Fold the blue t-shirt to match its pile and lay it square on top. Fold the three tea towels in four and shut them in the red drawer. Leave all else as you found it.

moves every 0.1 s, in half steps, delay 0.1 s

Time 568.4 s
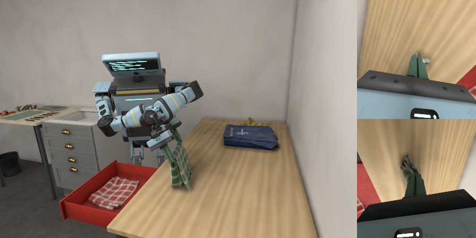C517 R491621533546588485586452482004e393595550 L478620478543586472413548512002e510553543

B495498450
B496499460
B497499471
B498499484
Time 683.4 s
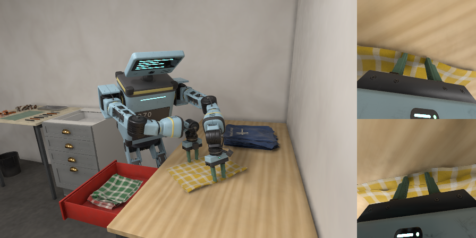C517 R513659555500600500586499551042e441592528 L542659499510598483414500450046e542582582

R500506500 L500506500
R500506500 L502506499
hold
R500506500
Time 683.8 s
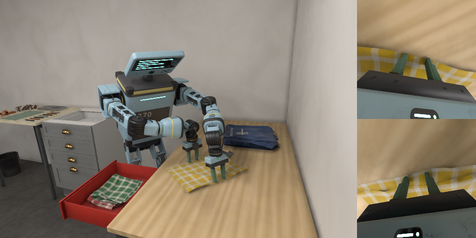C517 R513660555500600500586500551042e441592528 L542659499510598483414500450046e541583582

hold
hold
L502502499
L502504499
hold
L502506499
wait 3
R500506500500500500491 L502506499500500500491
hold
R500506500500500500491 L500506500500500500491
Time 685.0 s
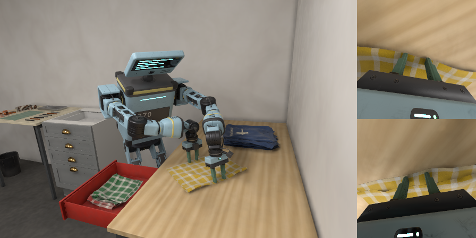C517 R513660555500600500586500551036e441592528 L542659498510598483414500449041e541583582

L500506500500500500491
R500506500500500500491 L502506499500500500491
hold
R500506500500500500492 L500506500500500500491
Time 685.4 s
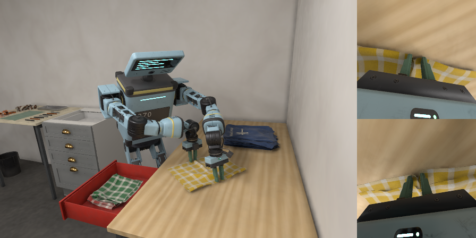C517 R513660555500600500586500551018e441592528 L542659498510598483414500449024e541583582

hold
R499506498501500502495 L502506499500500500493
hold
R500506500500500500497 L500506500500500500496
